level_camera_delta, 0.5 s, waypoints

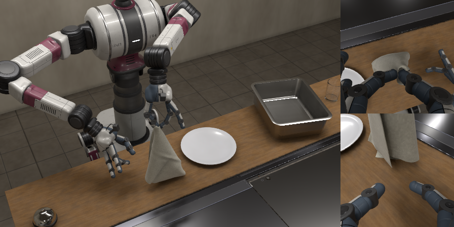R -169 1134 1203, 73 64 -23, -30 0 -96, 36, tips 0 -28 145, 23 100 131, 0 26 147, -23 101 131. L -47 960 1180, 2 93 -38, -99 -3 -12, 0, tips 0 10 144, 23 -78 145, 0 -7 144, -23 -78 145. Camera 1231, -1 61 79, 100 1 0

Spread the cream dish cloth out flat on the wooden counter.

R500500500500500500501t500500500i500502498m500500500r500502498 L500500500t500478488i500500500m500531480r500500500
